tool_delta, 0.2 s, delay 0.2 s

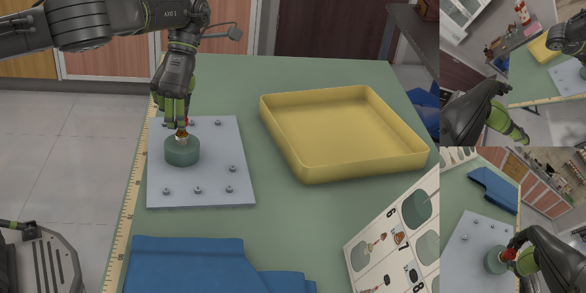R -59 570 871, 1 100 0, -28 1 -96, 18, tips 14 29 124, 24 63 125, 6 61 124, -10 43 56, -22 42 51. L -243 353 1133, 0 100 0, -93 0 -36, 96, tips 15 12 123, 21 -106 124, 4 -106 125, -13 -107 122, -28 -104 102. Base. Camera 674, 2 59 81, 100 -4 0

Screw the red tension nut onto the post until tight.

R502501499500500502504t499496500i500503500m500503500r500500501l500499501 L501499500 B500500500
